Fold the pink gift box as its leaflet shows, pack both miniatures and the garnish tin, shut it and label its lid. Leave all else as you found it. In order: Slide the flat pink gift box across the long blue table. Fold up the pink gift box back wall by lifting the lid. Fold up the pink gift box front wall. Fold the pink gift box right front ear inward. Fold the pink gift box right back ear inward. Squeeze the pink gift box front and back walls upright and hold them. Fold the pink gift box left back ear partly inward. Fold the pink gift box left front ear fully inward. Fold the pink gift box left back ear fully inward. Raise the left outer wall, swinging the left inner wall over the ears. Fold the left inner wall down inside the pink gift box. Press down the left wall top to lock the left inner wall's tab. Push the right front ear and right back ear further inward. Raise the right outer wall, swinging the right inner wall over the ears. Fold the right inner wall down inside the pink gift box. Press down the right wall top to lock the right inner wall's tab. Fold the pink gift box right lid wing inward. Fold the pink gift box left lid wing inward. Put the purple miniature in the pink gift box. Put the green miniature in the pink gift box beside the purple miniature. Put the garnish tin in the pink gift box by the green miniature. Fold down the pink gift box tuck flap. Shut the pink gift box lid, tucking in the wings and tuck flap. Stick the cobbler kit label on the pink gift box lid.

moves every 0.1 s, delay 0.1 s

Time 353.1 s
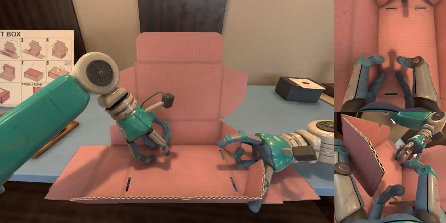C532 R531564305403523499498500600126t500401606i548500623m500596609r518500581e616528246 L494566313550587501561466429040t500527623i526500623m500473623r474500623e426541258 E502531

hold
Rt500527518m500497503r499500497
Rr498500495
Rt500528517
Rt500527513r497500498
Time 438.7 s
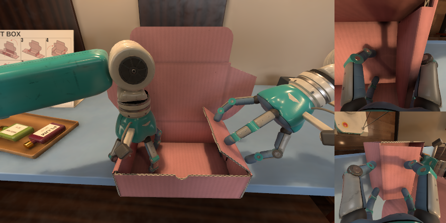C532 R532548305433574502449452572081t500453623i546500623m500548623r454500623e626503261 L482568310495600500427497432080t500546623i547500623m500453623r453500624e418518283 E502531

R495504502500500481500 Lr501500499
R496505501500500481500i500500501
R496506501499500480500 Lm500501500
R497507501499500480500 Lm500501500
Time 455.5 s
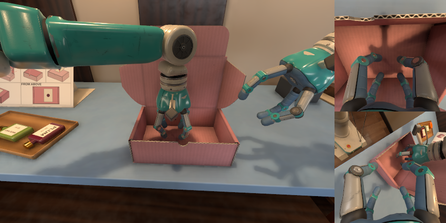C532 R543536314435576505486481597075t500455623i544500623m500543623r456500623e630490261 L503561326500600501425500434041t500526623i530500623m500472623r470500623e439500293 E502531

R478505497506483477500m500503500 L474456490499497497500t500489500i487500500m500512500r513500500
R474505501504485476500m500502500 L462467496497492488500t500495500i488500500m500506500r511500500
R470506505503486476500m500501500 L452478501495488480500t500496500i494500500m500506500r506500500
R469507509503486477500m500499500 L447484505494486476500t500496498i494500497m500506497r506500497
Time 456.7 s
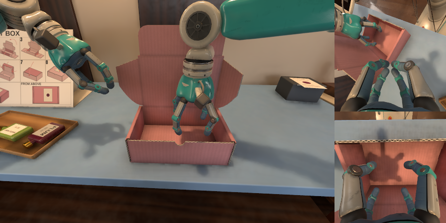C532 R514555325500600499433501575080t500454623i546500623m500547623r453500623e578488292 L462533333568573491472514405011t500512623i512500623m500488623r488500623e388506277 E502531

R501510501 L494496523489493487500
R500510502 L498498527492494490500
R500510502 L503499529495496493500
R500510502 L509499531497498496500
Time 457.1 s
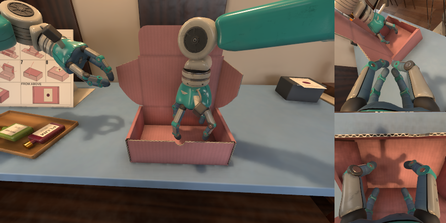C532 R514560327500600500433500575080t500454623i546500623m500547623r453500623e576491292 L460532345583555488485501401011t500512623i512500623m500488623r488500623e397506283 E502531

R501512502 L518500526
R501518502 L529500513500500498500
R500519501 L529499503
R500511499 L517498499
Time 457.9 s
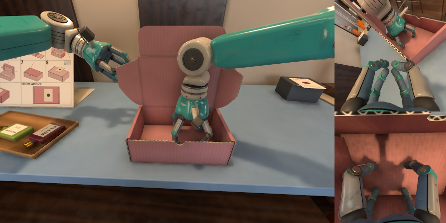C532 R514568328499600500433499575079t500454623i547500623m500546623r453500623e574495291 L472532353585550488486500401011t500512623i512500623m500488623r488500623e410503290 E502531

Rr500500501 L487500483500499500500
Rm500502501 L484501472500497500500
L493501465500495500500e461522470
Ri501500501 L505500466500491500500
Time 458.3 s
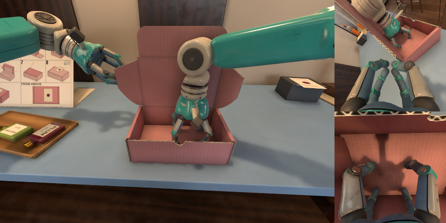C532 R514568328499600500433499575079t500453623i547500623m500546623r453500623e574495291 L468533347585551490488500401010t500512623i512500623m500488623r488500623e401509284 E502531

Rm500502500 L514500470500487500500
L518499477500485499500t500502501
Ri501500502m500503500 L519499483500484499500t500504502
L518498488500483499500
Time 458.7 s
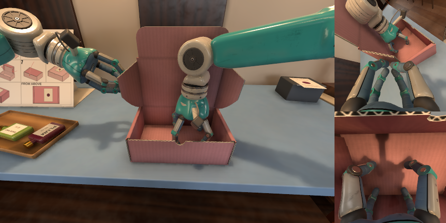C532 R514567328499600500433499575080t500453623i547500623m500546623r453500623e575495291 L472533335586551505506500400008t500510622i512500623m500488623r488500623e389516272 E502531

L518499492500483499500t500504502
L519499495500484500500t500504502
Rm500499500 L522499499499484500500t500501501
L516499499500489499500t500499500
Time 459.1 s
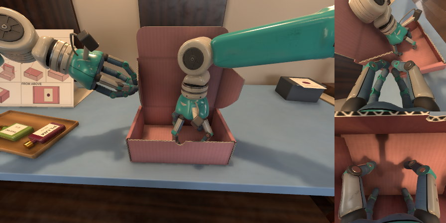C532 R514567328499600500433500575082t500453623i546500623m500548623r453500623e574495291 L480533332581551529534500406013t500514624i510500622m500488623r488500623e388520267 E502531

L496500494500502500500t500498499i504500502
Ri502500501 L474500491500514501500
L459500492500520501500i504500502
L460500493500519500500
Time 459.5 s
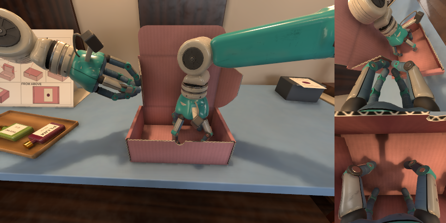C532 R514567328499600500433500575081t500453623i546500623m500547623r453500623e574495291 L478533329582551527531500405011t500512623i512500623m500488623r488500623e384519265 E502531

L477498497500511499500i501500500
L493498499500504500500i499500499
hold
hold
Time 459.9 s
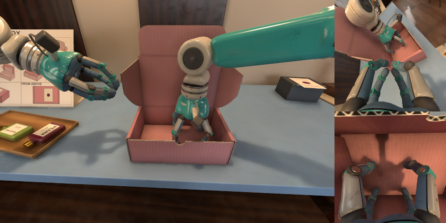C532 R514567328499600500433500575081t500453623i546500623m500547623r453500623e574495291 L467533327585551512514500401011t500512623i514500624m500488623r488500623e380516263 E502531

Li499500500
R500503498t500497500i506500501m500502500r496500501 L497500501501502502500t500507500i506500500m500493500r493500500
R500494498i507500501 L487502502502506507500t500515500i515500500m500485500r485500500
R499481497i508500500r495500500 L478503503503508512500t500522500i523500500m500477500r477500500
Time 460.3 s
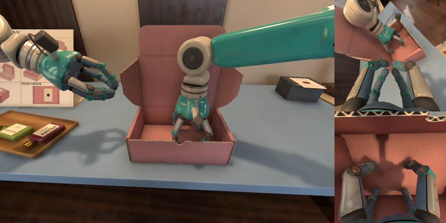C532 R514567328499600500433500575083t500452623i547500624m500548623r452500624e574495291 L466533327584553510511501401017t500515623i515500623m500485623r485500623e380515263 E502531

R497462494501499500500i503500499r498500499 L475502502504510514500t500526500i527500500m500473500r473500500
R496451489i499500499m500501500r500500499e509473506 L475502501504510514500t500526500i527500500m500473500r473500500
R499450483i497500500e512471505 L475502501504510514500
R505455477i498500500 L475502502504510514500
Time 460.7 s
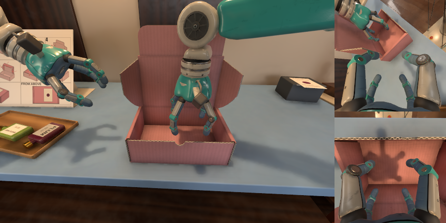C532 R513549324500600501433499574086t500450623i551500623m500549623r450500623e579485293 L453536328571570501493508401080t500548624i546500624m500454624r454500624e377507267 E502531

R513461471 L475503502504510514500
R523466470500498503500 L476503501504510514500
R534470477502493510500 L476503501505510514500
R542473485504488516500 L476503502505510514500
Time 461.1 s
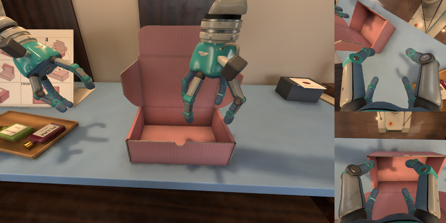C532 R520536314496600501431496572086t500450623i550500623m500549623r450500623e589479292 L444538329557582496478511403088t500551623i550500623m500450623r450500623e376502269 E502531

R546475491504486519500 L476504501504510514500
R547476495505485520500 L475504501504510514500
R547476497505485520500 L475505501504510514500
R546477500505485520500 L475505502504510514500
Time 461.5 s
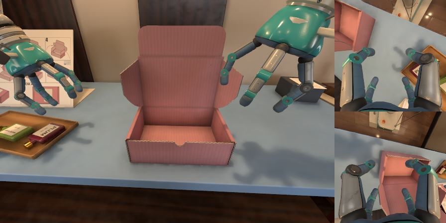C532 R540525310467594505422470555086t500450623i550500623m500549623r450500623e618477277 L432541330539592494461511408088t500551623i550500623m500450623r450500623e374497271 E502531

R543477506506484521500 L476505501504510514500
R534479515509484522500 L476505501504510514500
R520483528513484522500 L475506502504510514500
R507487538515484521500 L475506502504510514500
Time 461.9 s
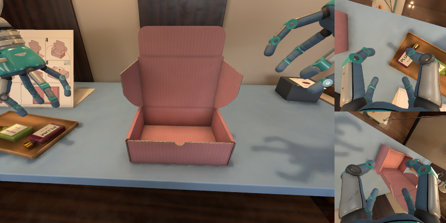C532 R555516315438578504427440533086t500450623i550500623m500549623r450500623e635477258 L421543331518598496446506416088t500551623i550500623m500450623r450500623e373493272 E502531

R500489545516483520500 L475506502504510514500
R498491540514486517500 L480505501504508512500
R498495521508493510500 L489502500
L497499499501501502500
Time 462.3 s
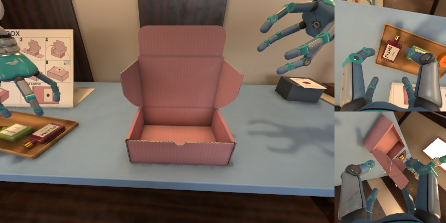C532 R555511332418558503443418504086t500450623i550500623m500549623r450500623e629488263 L411546332499600500435500424088t500551623i550500623m500450623r450500623e372490271 E502531

hold
R500499498501500499500
hold
Li489500500m500499500r509500500
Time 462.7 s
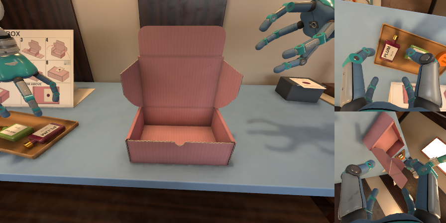C532 R555511332418557503443418503086t500450623i550500623m500549623r450500623e628489264 L411546332499600500435499424088t500551623i550500623m500450623r450500623e372490271 E502531

hold
hold
Li496500500
hold
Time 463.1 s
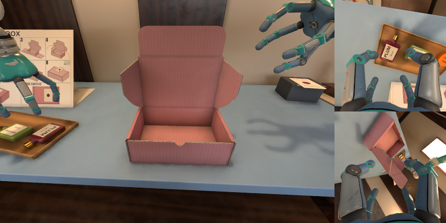C532 R555511332418557504443418503086t500450623i550500623m500549623r450500623e628489264 L411546332499600500435499424089t500551623i540500623m500449623r458500623e372490271 E502531

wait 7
L500498498
hold
hold
hold
L501518499
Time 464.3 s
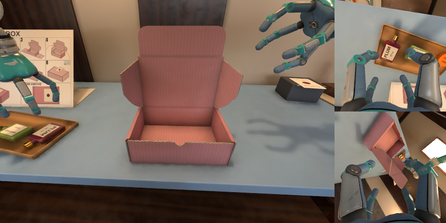C532 R555511332418557504443418503086t500450623i550500623m500549623r450500623e628489264 L411546332499600500435499424089t500551623i540500623m500449623r458500623e372490271 E502531

L502537499
L502541499500499500500
L501533500
L500525499e504509500
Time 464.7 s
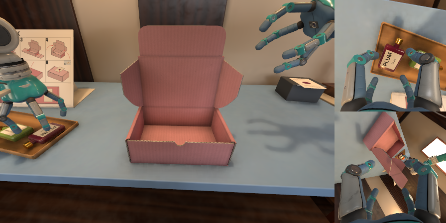C532 R555511332418557504443418503086t500450623i550500623m500549623r450500623e628489264 L412560331499600500435499424089t500551623i540500623m500449623r458500623e374496270 E502531

Re501497500 L500517499
L500508500
hold
hold
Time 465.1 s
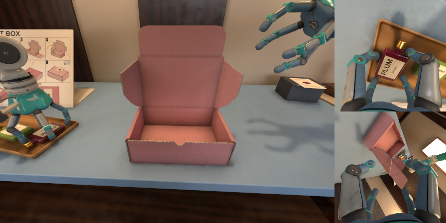C532 R555511332418557504443418502086t500450623i550500623m500549623r450500623e628488264 L412567331499600500435499424089t500551623i539500623m500449623r458500623e375499271 E502531

Lt500488500m500510500r508500500
Li488500500m500511500r512500500
Li487500500
L500499499t500489499m500511500
Lt500485497m500515499r508500499
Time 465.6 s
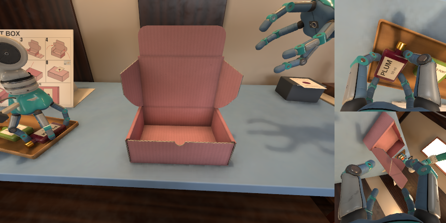C532 R555511332418557504443418503086t500450623i550500623m500549623r450500623e628488264 L412567331499600500435499424077t500544624i534500624m500454623r466500624e375499271 E502531

Lt500482496r512500498
Lt500480494r516500496
Lt500478493r518500495
Lt500477493r518500495
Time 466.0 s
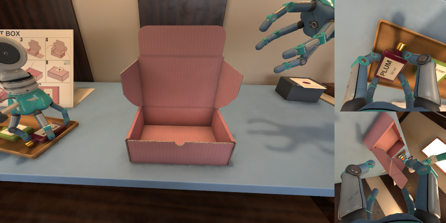C532 R555511332418557504443418503086t500450623i550500623m500549623r450500623e628489264 L412567331499600500435500424075t500541623i534500624m500453624r467500624e375499270 E502531

hold
hold
L500488499
L500474499500500501500
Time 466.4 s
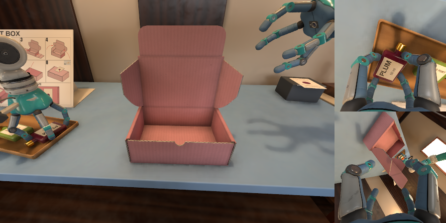C532 R555511332418557504443418503086t500450623i550500623m500549623r450500623e628489264 L412565331499600500435500424074t500539622i535500625m500452624r470500624e375499270 E502531

L501458499
R500498499 L504448499500500500500
L514447500500499499500
L526452500500497499500
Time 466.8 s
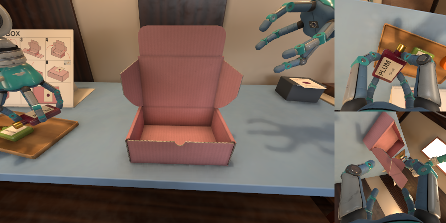C532 R555511333418557504443418503086t500450623i550500623m500549623r450500623e628488265 L414546331499600501436500423073t500539622i536500625m500452624r470500624e373491272 E502531

L536458501500496500500
L540461501499496500500
L541462500499495500500
L541461500500495500500e525485523
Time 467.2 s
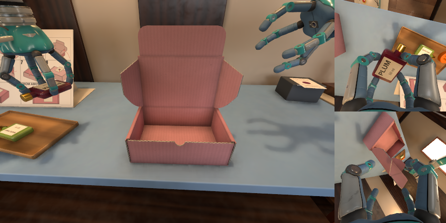C532 R555511333418557504443418503086t500450623i550500623m500549623r450500623e628488264 L431529332499600500441499419073t500539622i536500625m500452624r470500624e381486281 E502531

L542461501500496500500e524473522
L542463500500496499500e523464520
L544467498500495499500e526469518
L546472494500495500500e530472517
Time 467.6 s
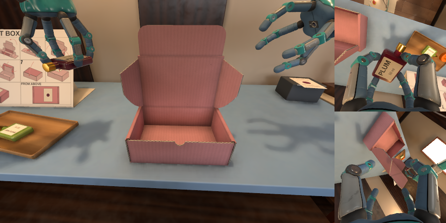C532 R555511333418557504443418503086t500450623i550500623m500549623r450500623e628488264 L447515333499600500446500416073t500539622i536500625m500452624r470500624e389476288 E502531

L550482489500495500500e533480516
L552491485500495500500
L553496483500495499500
L552499483500495499500
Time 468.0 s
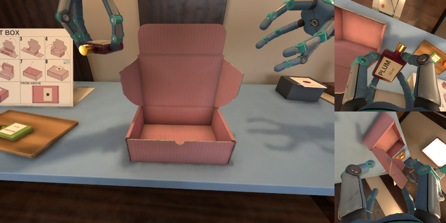C532 R555510333418557504443418503086t500450623i550500623m500549623r450500623e628488264 L469508328499600500452499412073t500539622i536500625m500452624r470500624e403467295 E502531

L551505483500496500500
L547513485500496500500
L536528492
L524543499
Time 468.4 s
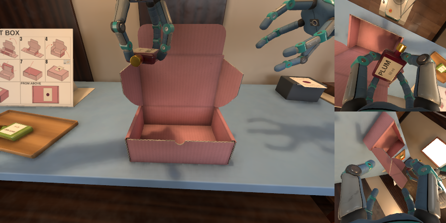C532 R555510333418557504443418503086t500450623i550500623m500549623r450500623e628488265 L491515322499600500458499409073t500539622i536500625m500452624r470500624e423471299 E502531

L515551502
L511548503
L507529501
hold
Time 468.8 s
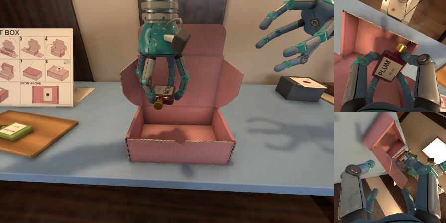C532 R555510333418557504443418503086t500450623i550500623m500549623r450500623e628488264 L496534323499600500458499409073t500539622i536500625m500452624r470500624e428480299 E502531

L500499499
hold
L500502500
L500518502
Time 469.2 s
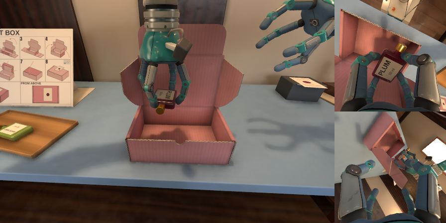C532 R555510333418557504443418503086t500450623i550500623m500549623r450500623e628488264 L497535323499600500458500409073t500539622i536500625m500452624r470500624e429482298 E502531

L500537503e503518496
L500545504e505521495
L500544504e508521495
L500541502
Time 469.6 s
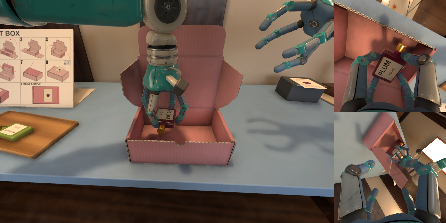C532 R555511333418557504443418503086t500450623i550500623m500549623r450500623e628488264 L497554325499600500458499409073t500539622i536500625m500452624r470500624e431491297 E502531

L500534501
L500525500
L500515499
L500506499
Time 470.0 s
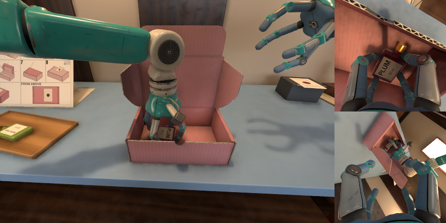C532 R555511333418557504443418503086t500450623i550500623m500549623r450500623e628488264 L497566325499600500458500409073t500539622i536500625m500452624r470500624e433496295 E502531

hold
hold
hold
Lt500515500i506500500m500491500r486500500
Lt500524498i509500500m500487499
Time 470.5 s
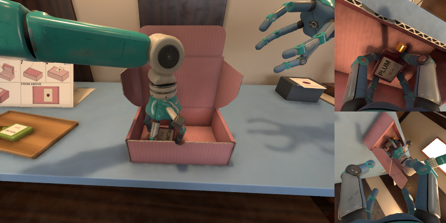C532 R555511333418557504443418503086t500450623i550500623m500549623r450500623e628488264 L497567325499600500458500409075t500540622i537500625m500452624r470500624e433497294 E502531

Lt500531496i511500500m500484498r486500500
L500499499t500511499i505500499m500493499r489500499
Lt500494502i499500499m500503500r497500500
Lt500487503m500507501r501500500
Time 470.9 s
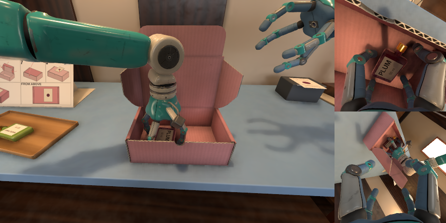C532 R555511333418557504443418503086t500450623i550500623m500549623r450500623e628488264 L497567325499600500458500409108t500561621i544500624m500440623r455500623e433497294 E502531

Lt500490502i497500499m500507500r503500500
Lr503500500
hold
hold
hold
